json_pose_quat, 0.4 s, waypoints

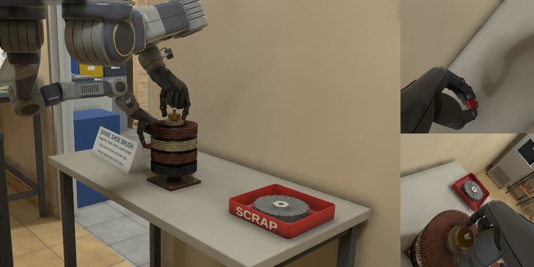R 469 76 212, 0 0 -100, 28 -96 0, 35, tips 14 12 124, 14 80 125, 7 43 68, -10 40 60, -21 40 55. L 563 351 46, 0 0 -100, -95 32 0, 12, tips 15 -31 125, 24 -58 126, 6 -57 126, -10 -43 56, -22 -42 51. Base. Camera -326 -976 473, 63 74 -23, 76 -64 2
{"right": {"position": [0.469, 0.076, 0.212], "rotation": [0.002, 0.990, 0.142, -0.001], "gripper": 0.035, "thumb": [0.014, 0.012, 0.124], "index": [0.014, 0.080, 0.125], "middle": [0.007, 0.043, 0.068], "ring": [-0.010, 0.040, 0.060], "little": [-0.021, 0.040, 0.055]}, "left": {"position": [0.563, 0.351, 0.046], "rotation": [0.000, -0.584, 0.812, -0.002], "gripper": 0.012, "thumb": [0.015, -0.031, 0.125], "index": [0.024, -0.058, 0.126], "middle": [0.006, -0.057, 0.126], "ring": [-0.010, -0.043, 0.056], "little": [-0.022, -0.042, 0.051]}, "base": [0.000, 0.000, 0.000]}

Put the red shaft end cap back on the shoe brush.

{"right": {"position": [0.470, 0.075, 0.211], "rotation": [0.003, 0.897, 0.442, -0.002], "gripper": 0.034, "thumb": [0.015, 0.013, 0.124], "middle": [0.006, 0.043, 0.074], "ring": [-0.010, 0.040, 0.064], "little": [-0.021, 0.039, 0.059]}, "left": {"gripper": 0.000, "thumb": [0.018, -0.046, 0.121], "index": [0.022, -0.048, 0.122], "middle": [0.006, -0.054, 0.125], "ring": [-0.010, -0.042, 0.056], "little": [-0.021, -0.041, 0.052]}}
